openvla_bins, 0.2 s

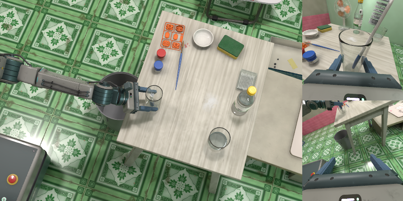R -129 493 1577, 17 -58 80, 89 44 14, 110. L 10 -1 1705, 90 10 43, 5 94 -34, 61. Camera 2194, 4 -34 -94

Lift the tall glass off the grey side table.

128 128 128 128 128 128 255 128 126 121 128 128 128 108
